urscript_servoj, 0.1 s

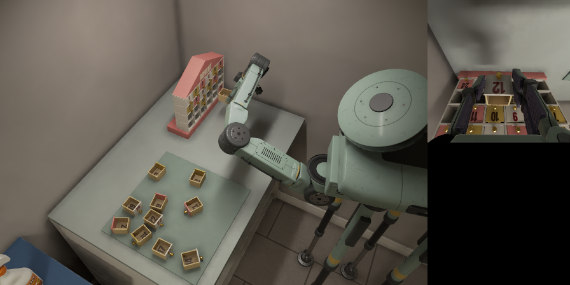R joints -2 113 78 96 -89 -96 -82, 640 -400 164, 41 -9 -91, 22 97 0, 49. Torso joints 556. Base. Camera 406 774 1255, 18 -62 -76, -97 -26 -1
servoj([-0.0352, 1.9637, 1.3615, 1.6753, -1.5497, -1.6762, -1.4308])
rq_move(151)
set_torso([0.556])
set_base([0.000, 0.000, 0.0000])

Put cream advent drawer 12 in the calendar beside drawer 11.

servoj([0.1200, 1.9756, 1.4152, 1.5044, -1.5305, -1.6725, -1.3997])
rq_move(170)
